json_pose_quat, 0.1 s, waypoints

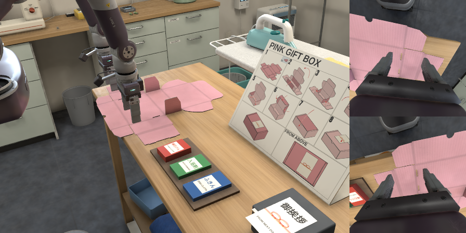R 431 -52 64, 1 7 -100, 8 99 7, 79. L 453 206 65, 0 -6 -100, 8 99 -6, 78. Base. Camera 122 -992 596, 39 78 -50, 87 -48 -7
{"right": {"position": [0.431, -0.052, 0.064], "rotation": [0.001, 0.039, 0.999, 0.033], "gripper": 0.079}, "left": {"position": [0.453, 0.206, 0.065], "rotation": [0.003, 0.042, 0.999, -0.031], "gripper": 0.078}, "base": [0.000, 0.000, 0.000]}

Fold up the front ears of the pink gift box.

{"right": {"position": [0.405, -0.060, 0.035], "rotation": [-0.001, 0.039, 0.999, 0.028]}, "left": {"position": [0.428, 0.219, 0.037], "rotation": [0.000, 0.042, 0.999, -0.027]}, "base": [0.000, 0.000, 0.001]}
